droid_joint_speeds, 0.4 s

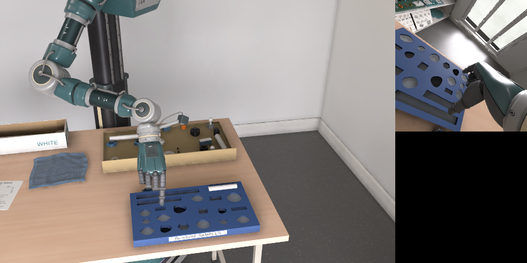R joints -9 41 -8 100 4 -67 70, 434 -403 838, 1 0 -100, 67 -74 1, 70, tips 15 -11 123, 15 104 124, 6 44 74, -10 41 66, -21 39 60. Torso joints 841. Base. Camera 1059 -1209 1600, -46 74 -49, 85 52 0

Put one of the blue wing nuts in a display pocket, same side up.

[-0.47, 0.16, -0.15, 0.34, -0.62, 0.41, -0.07, 0.58, 0.000, 0.039, 0.000, -0.001, -0.044, 0.001, 0.000, 0.000, 0.000, 0.000, 0.000, 0.000, 0.000, 0.000, 0.000, 0.000, 0.000, 0.000, 0.000]
